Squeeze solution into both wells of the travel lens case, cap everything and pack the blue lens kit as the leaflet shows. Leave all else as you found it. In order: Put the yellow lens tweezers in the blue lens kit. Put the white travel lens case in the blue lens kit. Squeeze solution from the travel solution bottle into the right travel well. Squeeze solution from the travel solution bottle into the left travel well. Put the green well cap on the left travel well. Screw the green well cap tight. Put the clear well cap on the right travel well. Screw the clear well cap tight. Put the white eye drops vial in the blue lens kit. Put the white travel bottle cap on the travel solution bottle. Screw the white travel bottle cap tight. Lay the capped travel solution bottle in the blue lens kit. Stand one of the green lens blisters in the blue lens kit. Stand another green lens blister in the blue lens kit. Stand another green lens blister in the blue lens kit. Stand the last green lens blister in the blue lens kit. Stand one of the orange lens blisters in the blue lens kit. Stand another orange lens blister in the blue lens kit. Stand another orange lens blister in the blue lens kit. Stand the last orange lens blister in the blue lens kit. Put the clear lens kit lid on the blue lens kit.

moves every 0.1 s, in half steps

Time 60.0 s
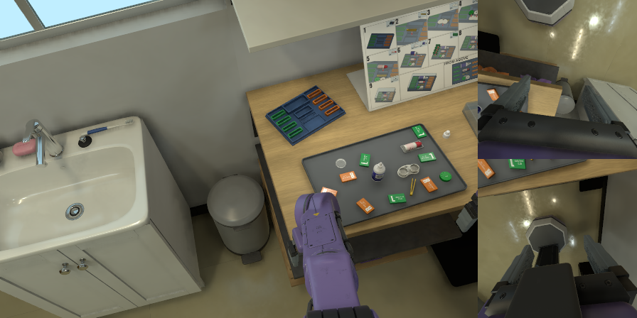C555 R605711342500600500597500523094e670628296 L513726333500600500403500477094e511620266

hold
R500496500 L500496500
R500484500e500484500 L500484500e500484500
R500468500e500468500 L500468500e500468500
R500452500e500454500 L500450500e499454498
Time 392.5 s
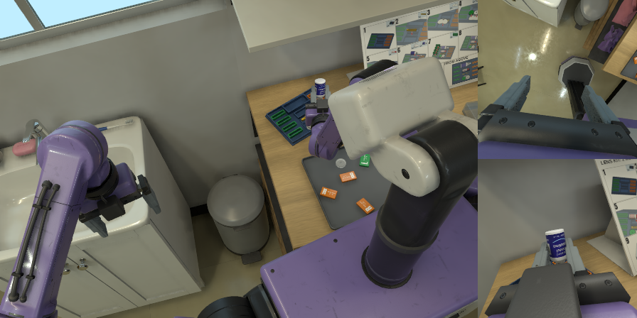C555 R532724466507503600600500493030e548644385 L426658331500600500592500539094e405643260

hold
hold
hold
hold
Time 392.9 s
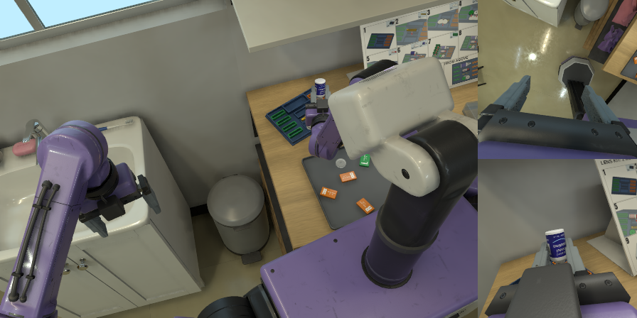C555 R532724466507503600600500493030e548644385 L426658331500600500592500539094e405643260

hold
hold
hold
hold
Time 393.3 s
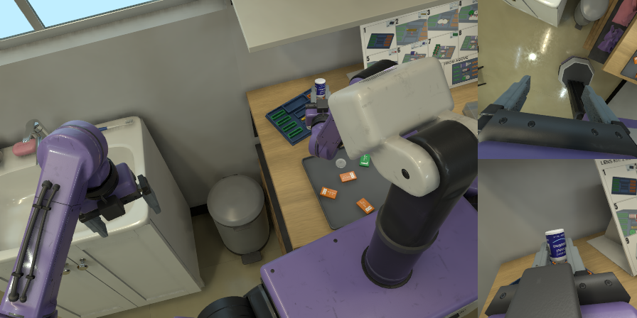C555 R532724466507503600600500493030e548644385 L426658331500600500592500539094e405643260

hold
hold
hold
hold
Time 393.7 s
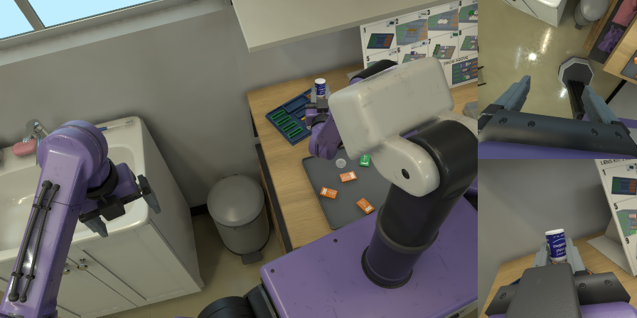C555 R532724466507503600600500493030e548644385 L426658331500600500592500539094e405643260

hold
hold
hold
hold
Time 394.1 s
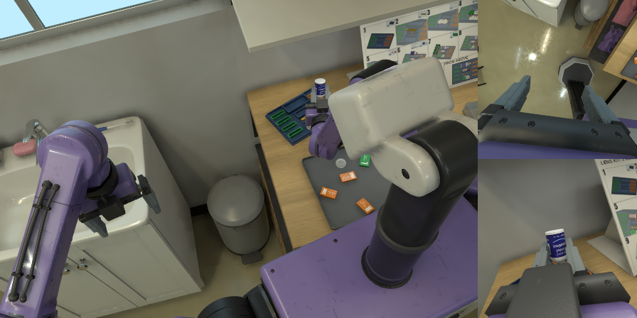C555 R532724466507503600600500493030e548644385 L426658331500600500592500539094e405643260

hold
hold
hold
hold
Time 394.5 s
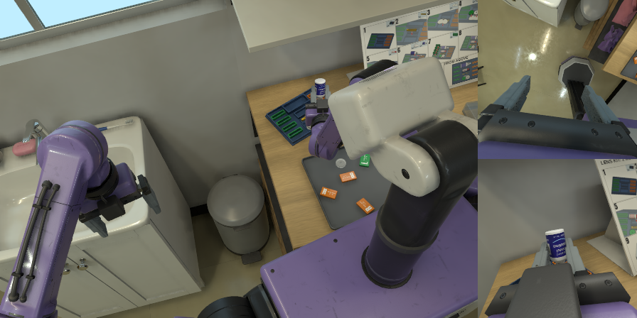C555 R532724466507503600600500493030e548644385 L426658331500600500592500539094e405643260

hold
hold
hold
hold
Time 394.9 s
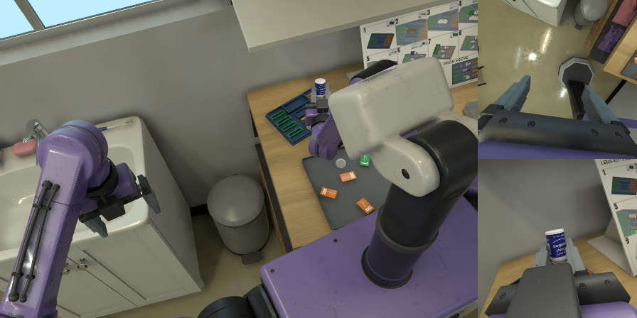C555 R532724466507503600600500493030e548644385 L426658331500600500592500539094e405643260

hold
hold
hold
hold
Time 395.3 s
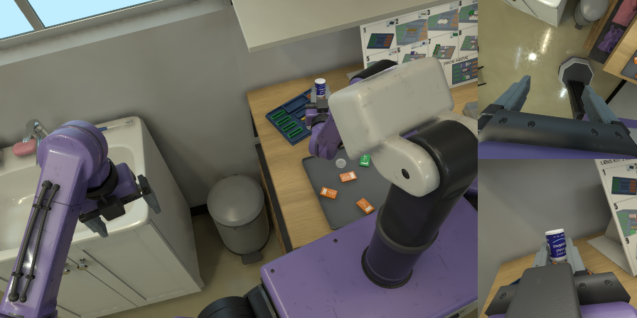C555 R532724466507503600600500493030e548644385 L426658331500600500592500539094e405643260

hold
hold
hold
hold
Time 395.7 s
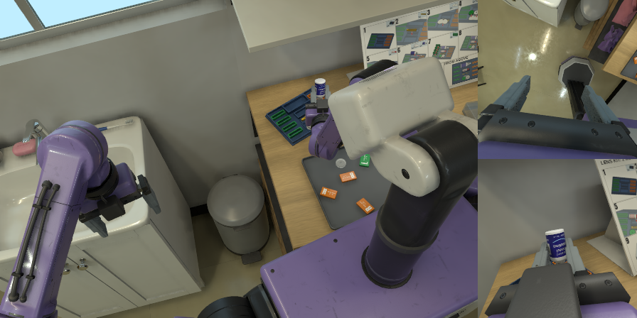C555 R532724466507503600600500493030e548644385 L426658331500600500592500539094e405643260

hold
hold
hold
hold
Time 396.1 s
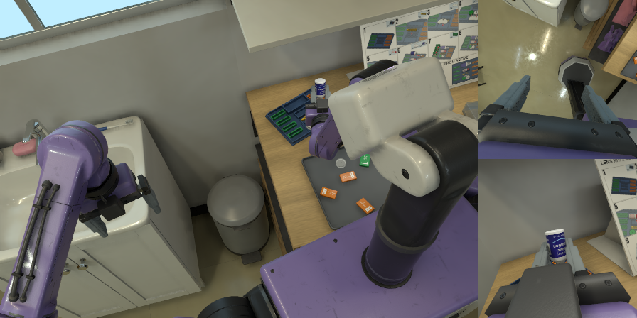C555 R532724466507503600600500493030e548644385 L426658331500600500592500539094e405643260

hold
hold
hold
hold
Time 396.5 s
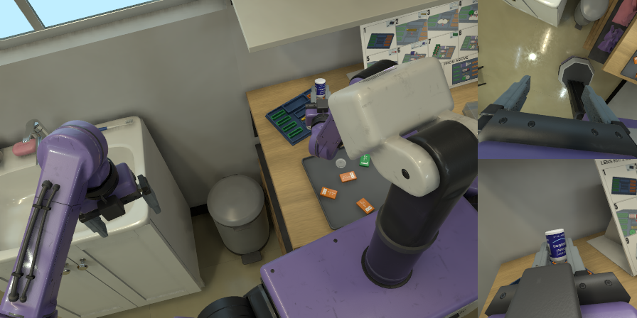C555 R532724466507503600600500493030e548644385 L426658331500600500592500539094e405643260

hold
hold
hold
hold
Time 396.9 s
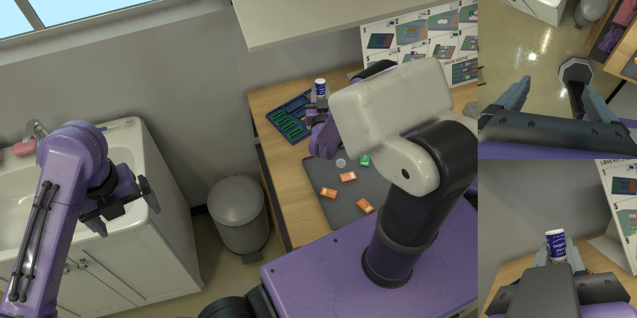C555 R532724466507503600600500493030e548644385 L426658331500600500592500539094e405643260

hold
hold
hold
hold
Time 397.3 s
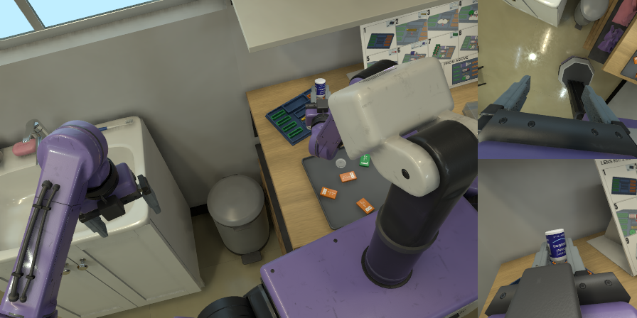C555 R532724466507503600600500493030e548644385 L426658331500600500592500539094e405643260

hold
hold
hold
hold
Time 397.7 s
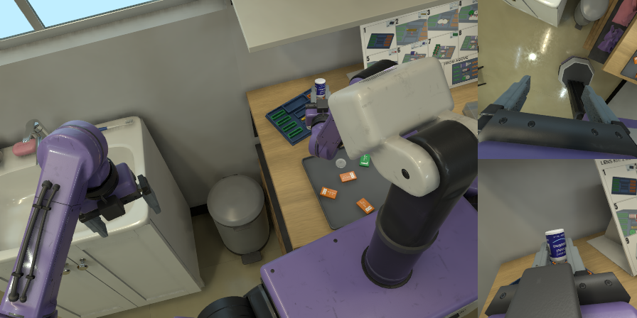C555 R532724466507503600600500493030e548644385 L426658331500600500592500539094e405643260

hold
hold
hold
hold
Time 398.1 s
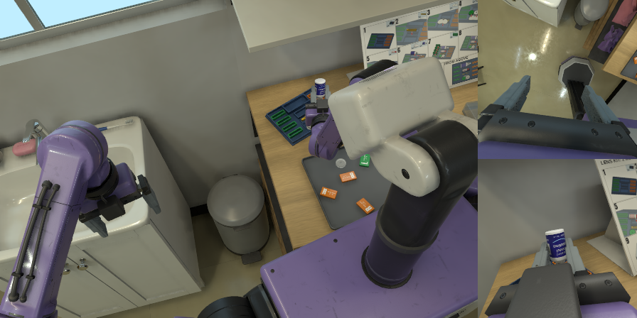C555 R532724466507503600600500493030e548644385 L426658331500600500592500539094e405643260

hold
hold
hold
hold
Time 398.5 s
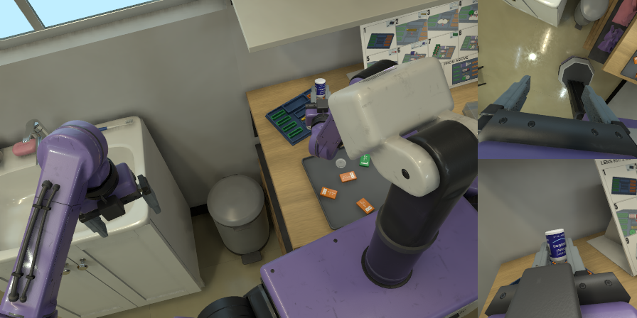C555 R532724466507503600600500493030e548644385 L426658331500600500592500539094e405643260

hold
hold
hold
hold
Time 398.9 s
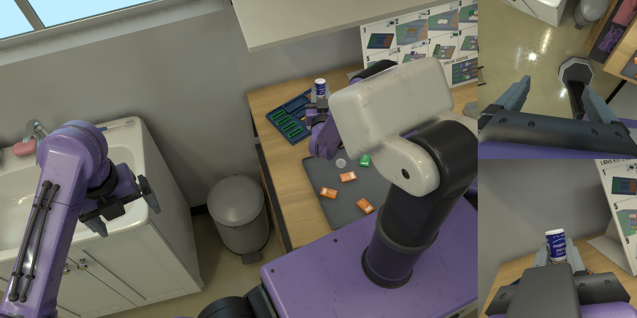C555 R532724466507503600600500493030e548644385 L426658331500600500592500539094e405643260

hold
hold
hold
hold
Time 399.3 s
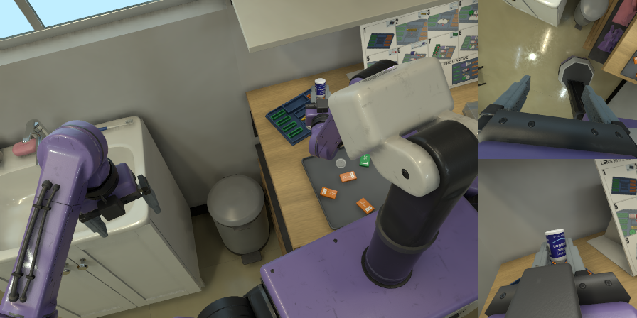C555 R532724466507503600600500493030e548644385 L426658331500600500592500539094e405643260

hold
hold
hold
hold
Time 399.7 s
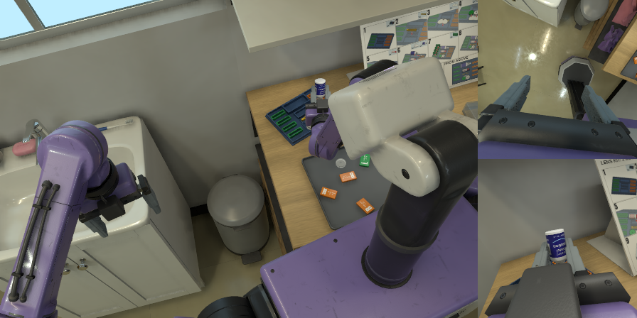C555 R532724466507503600600500493030e548644385 L426658331500600500592500539094e405643260

hold
hold
hold
hold
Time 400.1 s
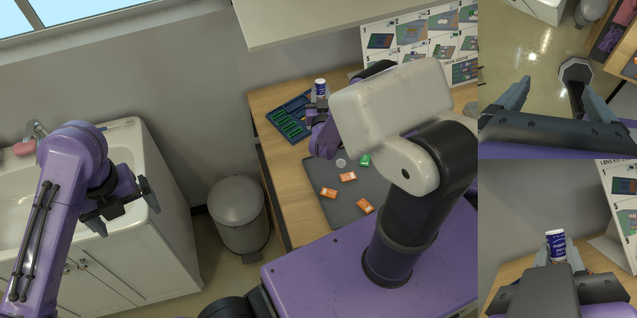C555 R532724466507503600600500493030e548644385 L426658331500600500592500539094e405643260

hold
hold
hold
hold
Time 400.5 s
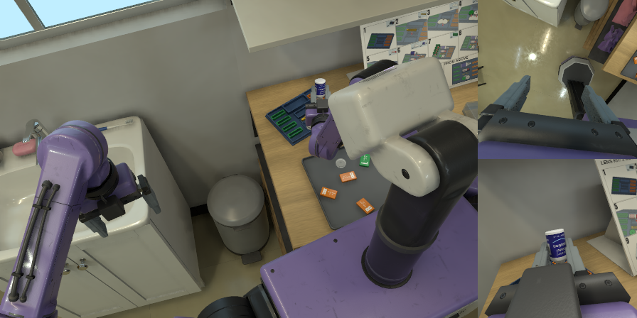C555 R532724466507503600600500493030e548644385 L426658331500600500592500539094e405643260

hold
hold
hold
hold
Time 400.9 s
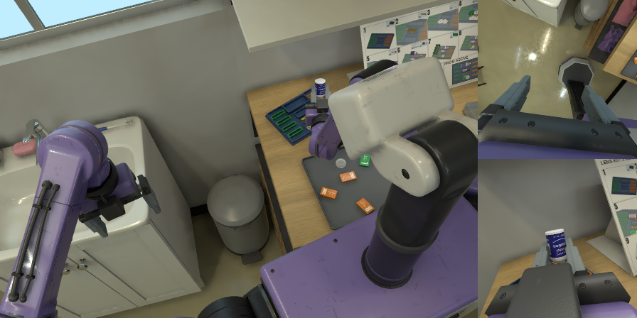C555 R532724466507503600600500493030e548644385 L426658331500600500592500539094e405643260

hold
hold
hold
hold
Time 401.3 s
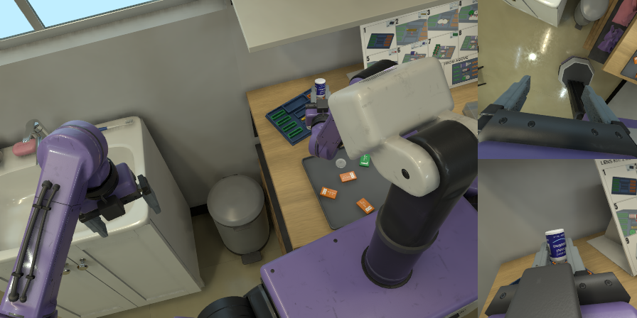C555 R532724466507503600600500493030e548644385 L426658331500600500592500539094e405643260

hold
hold
hold
hold
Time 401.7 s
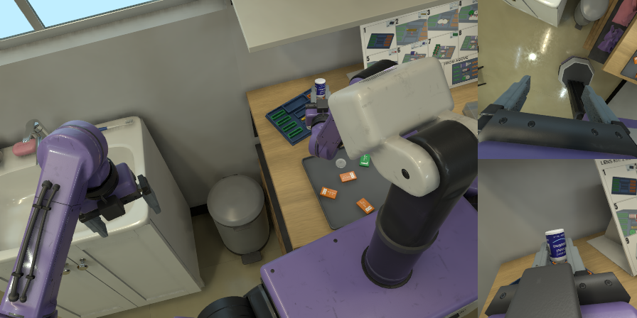C555 R532724466507503600600500493030e548644385 L426658331500600500592500539094e405643260

hold
hold
hold
hold
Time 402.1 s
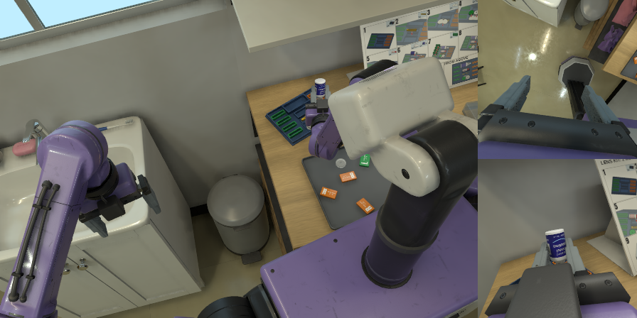C555 R532724466507503600600500493030e548644385 L426658331500600500592500539094e405643260

hold
hold
hold
hold
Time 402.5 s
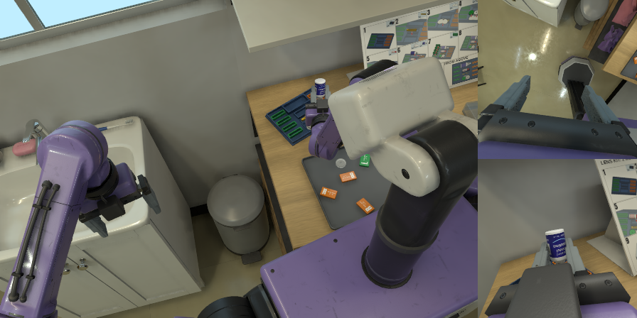C555 R532724466507503600600500493030e548644385 L426658331500600500592500539094e405643260

hold
hold
hold
hold
